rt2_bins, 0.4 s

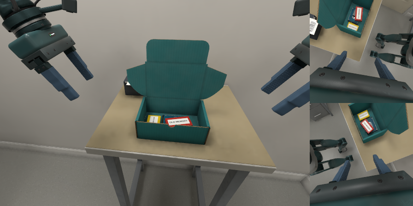R 394 -204 212, 8 40 -91, 98 -18 1, 68. L 400 222 213, 6 -41 -91, -99 -14 0, 84. Base. Camera 117 10 377, 81 10 -58, 12 -99 0

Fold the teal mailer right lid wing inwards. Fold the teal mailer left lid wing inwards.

0 199 132 122 126 126 135 205 195 113 122 129 127 121 184 128 128 128
